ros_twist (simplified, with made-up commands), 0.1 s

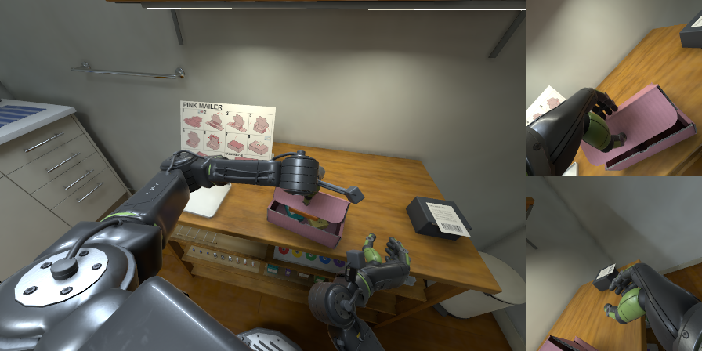R 441 -100 939, 96 11 -25, 13 -99 7, 26, tips 14 26 124, 21 67 125, 4 67 125, -12 68 122, -27 70 109. L 475 105 967, 15 2 -99, -99 -5 -15, 46, tips 15 -16 124, 21 -77 125, 4 -77 125, -12 -73 121, -28 -75 110. Base. Head 30 43. Camera 93 42 1373, 64 37 -68, 50 -86 0

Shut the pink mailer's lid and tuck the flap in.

right_twist: {linear: {x: 0.021, y: -0.112, z: 0.008}, angular: {x: -1.26, y: -0.03, z: 0.42}}
right_gripper: {position: 0.027}
right_thumb: {thumb_x: 0.000, thumb_y: 0.000, thumb_z: 0.000}
right_index: {index_x: 0.000, index_y: 0.000, index_z: 0.000}
right_middle: {middle_x: 0.000, middle_y: 0.000, middle_z: 0.000}
right_ring: {ring_x: 0.000, ring_y: 0.000, ring_z: 0.000}
right_little: {little_x: 0.000, little_y: 0.000, little_z: 0.000}
left_twist: {linear: {x: -0.004, y: -0.009, z: -0.069}, angular: {x: 0.03, y: -0.43, z: 0.00}}
left_gripper: {position: 0.046}
left_thumb: {thumb_x: 0.000, thumb_y: 0.000, thumb_z: 0.000}
left_index: {index_x: 0.000, index_y: 0.000, index_z: 0.000}
left_middle: {middle_x: 0.000, middle_y: 0.000, middle_z: 0.000}
left_ring: {ring_x: 0.000, ring_y: 0.000, ring_z: 0.000}
left_little: {little_x: 0.000, little_y: 0.000, little_z: 0.000}
cmd_vel: {linear: {x: 0.000, y: 0.000}, angular: {z: 0.00}}
head: {pan: 0.00, tilt: 0.00}
